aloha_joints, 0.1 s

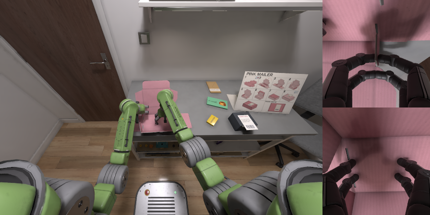R joints -21 4 66 32 45 -126 -27, 538 -22 17, 1 0 -100, -5 100 0, 83, tips 18 -49 146, 18 51 146, -18 49 147, -18 -48 147. L joints -5 -18 61 71 31 -92 -60, 608 139 64, 59 -11 -80, 7 99 -8, 0, tips 18 8 130, 18 -6 131, -18 -5 130, -18 5 130. Torso joints 645. Base. Head 0 50. Camera 105 1 687, 64 0 -76, 0 -100 0
[-0.087, -0.320, 1.073, 1.236, 0.533, -1.607, -1.040, 0.00, 0.018, 0.008, 0.130, 0.018, -0.006, 0.131, -0.018, -0.005, 0.130, -0.018, 0.005, 0.130, -0.365, 0.073, 1.152, 0.555, 0.778, -2.205, -0.474, 0.66, 0.018, -0.049, 0.146, 0.018, 0.051, 0.146, -0.018, 0.049, 0.147, -0.018, -0.048, 0.147, 0.645, 0.000, 0.000, 0.000, -0.001, 0.872]

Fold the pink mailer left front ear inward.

[-0.090, -0.345, 1.066, 1.248, 0.531, -1.597, -1.044, 0.00, 0.018, -0.003, 0.122, 0.018, 0.013, 0.116, -0.018, 0.015, 0.116, -0.018, -0.014, 0.116, -0.362, 0.080, 1.119, 0.551, 0.766, -2.181, -0.489, 0.54, 0.018, -0.048, 0.146, 0.018, 0.047, 0.147, -0.018, 0.050, 0.147, -0.018, -0.047, 0.148, 0.643, 0.000, 0.000, 0.000, -0.001, 0.872]
